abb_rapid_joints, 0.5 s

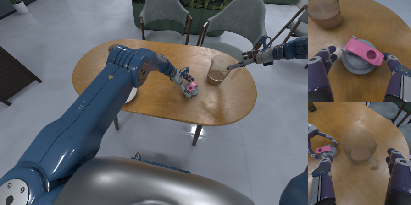R joints 122 21 53 38 -57 -1, 756 -291 181, 43 56 -71, 79 -62 -1, 126, tips 0 -75 146, 12 74 147, -12 74 147. L joints 106 -15 55 68 -56 -28, 662 -88 30, 3 -77 -64, -100 -4 0, 112, tips 0 65 145, 12 -64 146, -12 -64 146. Torso joints 606. Camera 145 15 605, 53 12 -84, 22 -98 0
T_ROB_R: MoveAbsJ [122.4,21.4,53.4,38.3,-57.0,-0.5], vmax, fine, tool0;
T_ROB_R: g_MoveTo 126.1;
T_ROB_R: Set_thumb [0.0,-74.9,145.6];
T_ROB_R: Set_index [11.5,73.7,146.7];
T_ROB_R: Set_middle [-11.5,73.7,146.7];
T_ROB_L: MoveAbsJ [105.6,-14.5,54.9,68.3,-56.5,-27.9], vmax, fine, tool0;
T_ROB_L: g_MoveTo 112.2;
T_ROB_L: Set_thumb [0.0,65.4,145.3];
T_ROB_L: Set_index [11.5,-63.7,146.3];
T_ROB_L: Set_middle [-11.5,-64.2,146.5];
Set_torso [605.6];

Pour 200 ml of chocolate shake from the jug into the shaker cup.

T_ROB_R: MoveAbsJ [111.6,15.7,42.7,43.6,-57.5,0.2], vmax, fine, tool0;
T_ROB_R: Set_index [11.5,73.6,146.8];
T_ROB_R: Set_middle [-11.5,73.6,146.8];
T_ROB_L: MoveAbsJ [117.3,-8.0,71.5,77.5,-56.4,-37.9], vmax, fine, tool0;
T_ROB_L: g_MoveTo 118.3;
T_ROB_L: Set_thumb [0.0,68.5,145.3];
T_ROB_L: Set_index [11.5,-66.6,146.3];
T_ROB_L: Set_middle [-11.5,-67.4,146.5];
